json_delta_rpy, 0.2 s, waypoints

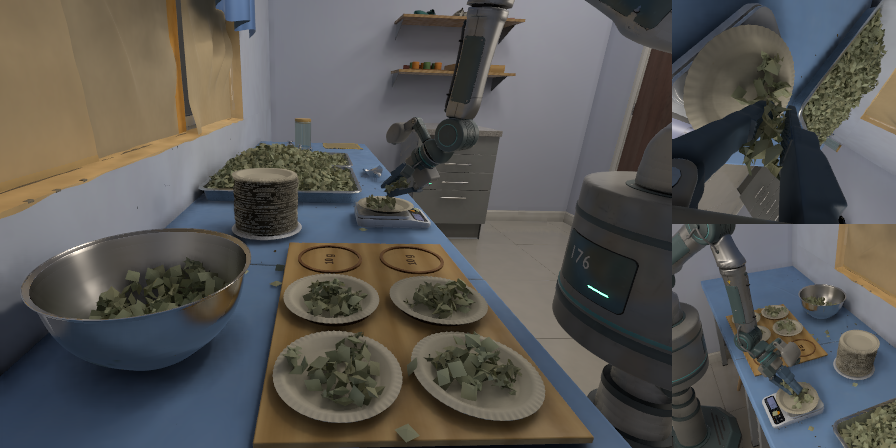R 413 -480 98, 48 -60 -64, 40 -50 77, 13. Base. Camera 617 531 342, -6 -94 -33, -100 5 3

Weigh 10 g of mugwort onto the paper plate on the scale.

{"arm": {"position": {"x": -1.9, "y": 2.1, "z": -2.0}, "rotation": {"roll": 7.7, "pitch": 6.3, "yaw": 0.2}, "grip": 0.18}, "base": {"forward": 0.3, "left": -0.6, "turn_left": 0.0}}
